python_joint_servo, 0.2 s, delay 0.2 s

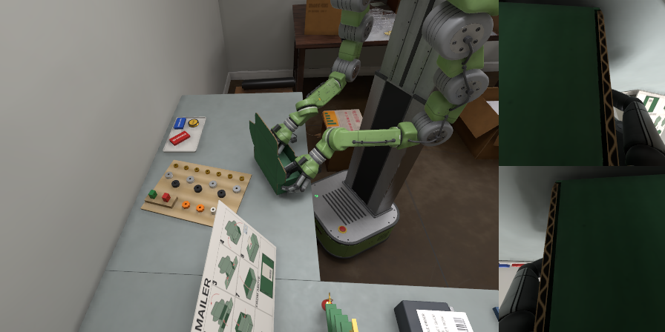R joints -25 -31 24 97 137 53 115, 490 -102 46, 78 -2 -62, 4 100 1, 15, tips 18 -18 143, 18 13 142, -18 4 143, -18 -17 144. L joints -24 -28 20 100 139 52 112, 497 101 47, 79 -1 -61, 0 100 -1, 12, tips 19 15 143, 18 -13 142, -18 -9 144, -18 12 144. Torso joints 725. Base. Camera 813 653 852, -22 -65 -73, -91 40 -8
right.servo_j([-0.436, -0.549, 0.427, 1.700, 2.383, 0.929, 2.013])
right.gripper.move(0.015)
right.move_thumb(0.018, -0.018, 0.143)
right.move_index(0.018, 0.013, 0.142)
right.move_middle(-0.018, 0.004, 0.143)
right.move_ring(-0.018, -0.017, 0.144)
left.servo_j([-0.426, -0.493, 0.342, 1.740, 2.423, 0.901, 1.961])
left.gripper.move(0.012)
left.move_thumb(0.019, 0.015, 0.143)
left.move_index(0.018, -0.013, 0.142)
left.move_middle(-0.018, -0.009, 0.144)
left.move_ring(-0.018, 0.012, 0.144)
torso.move(0.725)
base.move(0.000, 0.000, 0.000)

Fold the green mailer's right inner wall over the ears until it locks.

right.servo_j([-0.436, -0.547, 0.426, 1.698, 2.384, 0.930, 2.013])
right.gripper.move(0.014)
right.move_thumb(0.018, -0.016, 0.144)
right.move_middle(-0.018, -0.007, 0.137)
right.move_ring(-0.017, -0.011, 0.142)
left.servo_j([-0.422, -0.491, 0.341, 1.738, 2.426, 0.899, 1.960])
left.move_thumb(0.018, 0.015, 0.143)
left.move_middle(-0.018, 0.005, 0.138)
left.move_ring(-0.018, 0.001, 0.139)
base.move(0.000, -0.001, 0.000)
